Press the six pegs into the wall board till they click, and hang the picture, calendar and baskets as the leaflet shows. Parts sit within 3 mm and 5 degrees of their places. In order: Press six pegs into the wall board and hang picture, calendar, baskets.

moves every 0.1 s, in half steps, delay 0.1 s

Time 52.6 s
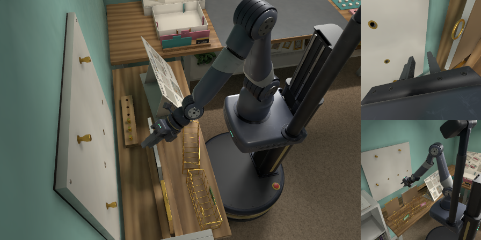C555 R464717376431566472552573545032e551611416

R458526602515496469500
R460528602517494469500
R464528607519494467500
R468526603519496467500
R468528601519496467500
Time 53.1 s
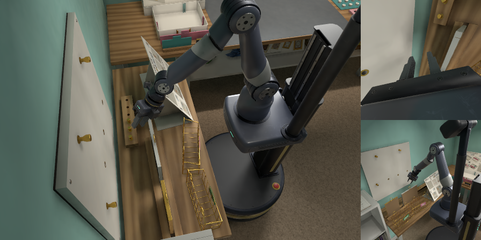C555 R454725404456588482568546557032e540614424

R470530599517496467500
R472534599517496467500
R470540595517496469500
R466548591515496469500
R463560579513498473500
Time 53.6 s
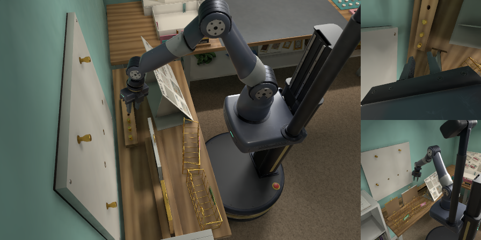C555 R445735431486599494574514565032e521626432

R461574565511500478500
R462586543509500484500
R465594523504500490500
R474586509
R488566502500500500500
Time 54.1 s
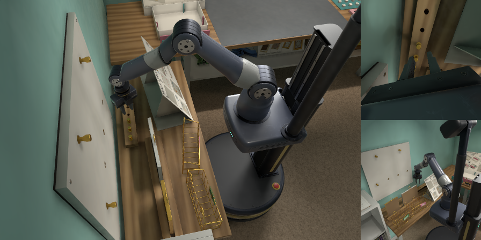C555 R435758441501600500575499566032e503648436

R498542500
hold
R500502500
hold
hold
hold
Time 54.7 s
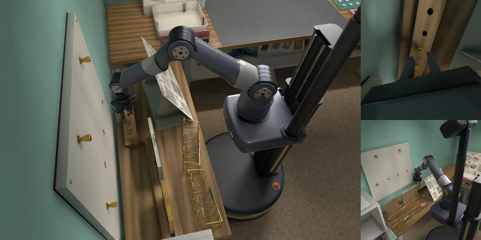C555 R435764441500600500575500566032e500651436

hold
R502498498
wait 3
R502516500
R500534500
R500546500
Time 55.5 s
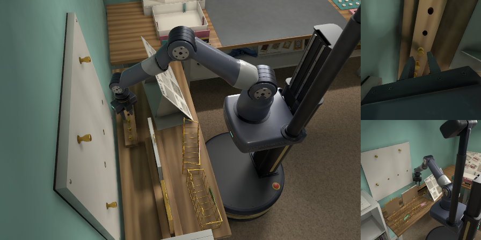C555 R435767441500600500575500566032e499654436

R500544500
R502534500
R502522500
R500510500
hold
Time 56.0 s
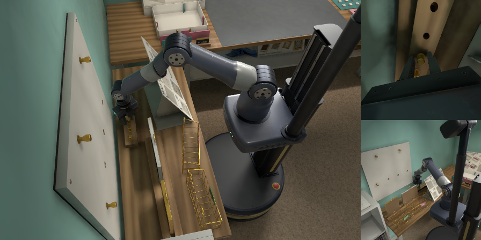C555 R435776441500600500575500566032e496659436

hold
R502498500500500500468
hold
hold
hold
hold
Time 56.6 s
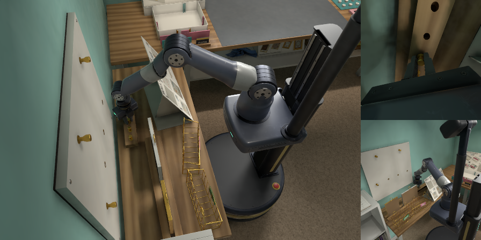C555 R435776441500600500575500566017e496659436

hold
R502496500
R502480500
R502460500
R504432502500502504500
R510414502498504508500
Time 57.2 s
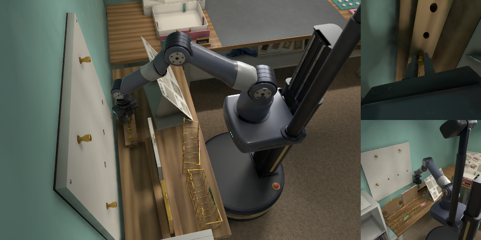C555 R435770441500600500575500566016e499653436

R516404499495506518500
R522406491493508528500
R529416479493506532500
R531422467493506534500
R532432453495504534500
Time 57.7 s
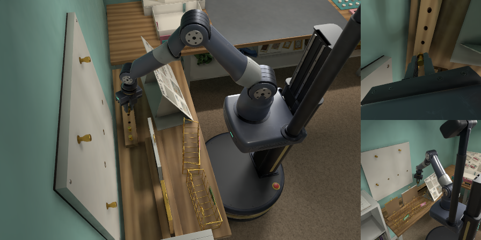C555 R440746438477597496577520561016e518629434

R534438445495504534500
R539444435495502536500
R541448432495500536500
R545450424495496536500
R545452420495494534500
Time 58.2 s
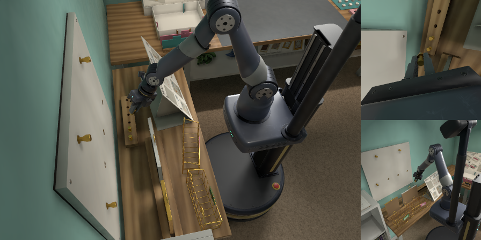C555 R450730421446584492566548558016e538615427

R543454416495494532500
R542456412495492532500
R538456405495490532500
R534456405495490532500
R530458403495488532500
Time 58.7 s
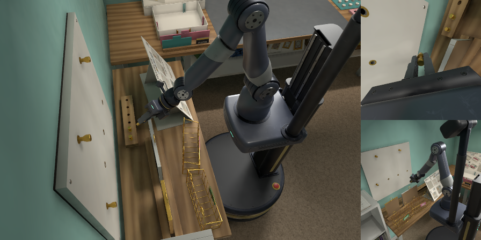C555 R461719397424564485544567560016e550610420

R524458401495488532500
R518462399493488534500
R512464400491490534500
R500466402491494534500
R490470410491500534500
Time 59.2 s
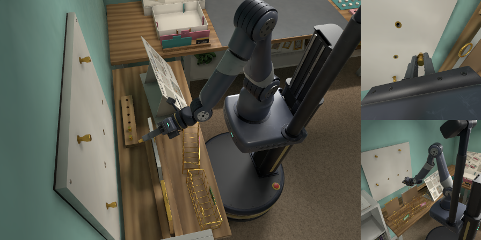C555 R466708370411537474516580558016e550613407

R477476421491504534500
R465478435489508534500
R452482448489510532500
R444486458491510526500
R443492472493506516500
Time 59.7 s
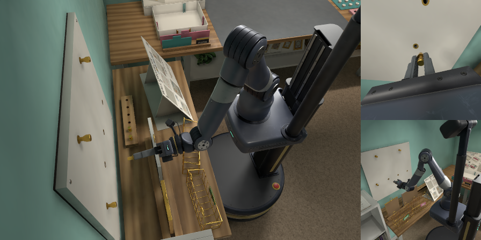C555 R456702351403506478494586551016e540625390

R455496486498504508500
R474496497
hold
hold
hold
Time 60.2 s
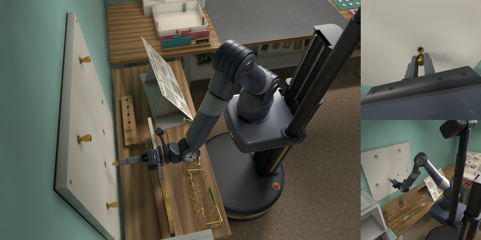C555 R448702347402500481491586550016e536628388

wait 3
R502498504
hold
R500498504
hold
hold
R490498502
R480496501
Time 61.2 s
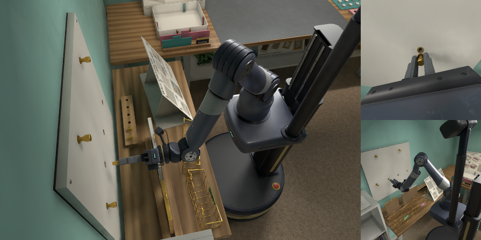C555 R447702348402500481491586550016e536628388

R478496499
R482498499
R484500499
R484498499
R484498499
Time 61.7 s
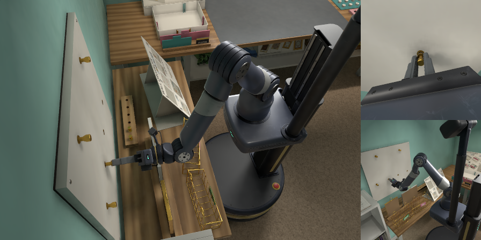C555 R441702347402500481491586550016e533630388

R482498499
R478498497
R476498497
R474498497
R470498497
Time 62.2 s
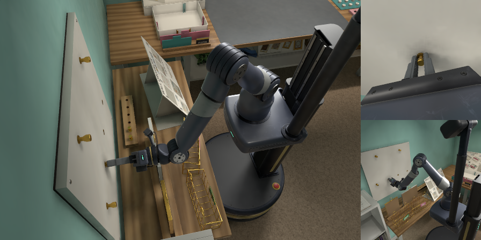C555 R437701346402501481491586550017e531631388

R478498499
R482498499
R490498502
R498498502
R500498504
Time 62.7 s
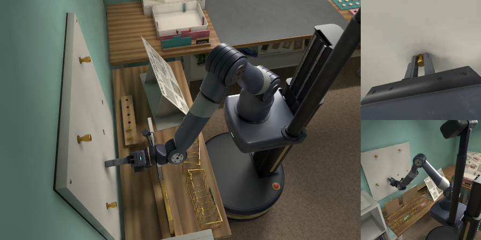C555 R436701346402500481491586550016e531631388

hold
hold
R500498504498500500516
hold
hold
hold
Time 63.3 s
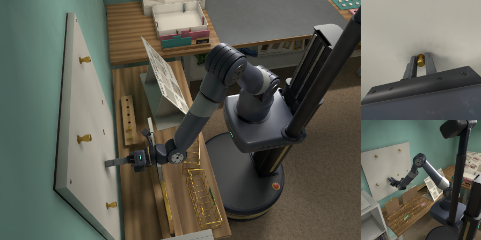C555 R436701346402500481491587549030e531631389

R502500502
hold
R516498505
R538498512
R563500519502498498500
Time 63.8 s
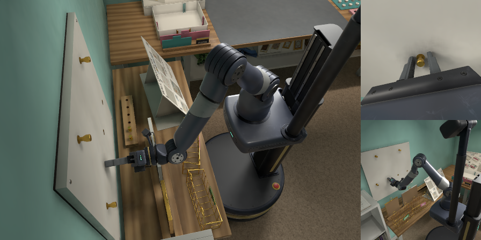C555 R439702346402501481491587549032e533630389

R583504525504496494500
R587508538509492486500
R572514545511488476500
R554520554513488471500
R538524562515488469500
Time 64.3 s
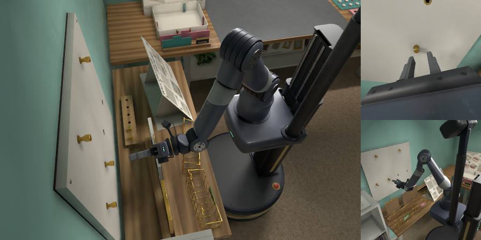C555 R458704355405515474498584555032e544619398

R523526571513492469500
R509528578513496469500
R497532584513498467500
R482534587513500467500
R470534589513502467500
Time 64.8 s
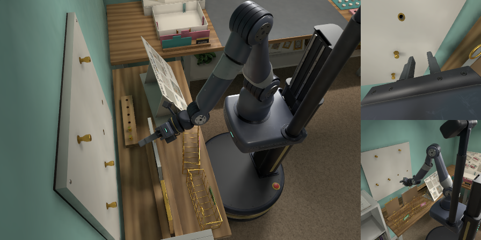C555 R462713375415546473519573565032e548612414

R463534587515504469500
R457536584515504469500
R453536582515502467500
R453538582515502467500
R459542580517500469500
